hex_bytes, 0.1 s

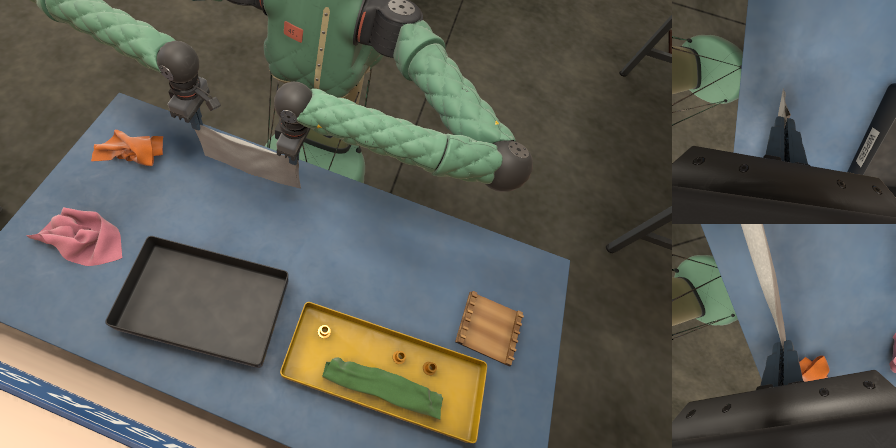R -286 915 740, 0 100 0, -34 0 -94, 3. L -24 915 645, 0 100 0, -34 0 -94, 3. Base. Camera 1089, 8 89 45, 100 -9 0

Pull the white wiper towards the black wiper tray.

800800800800800800F44800800800800800800FFF800800800
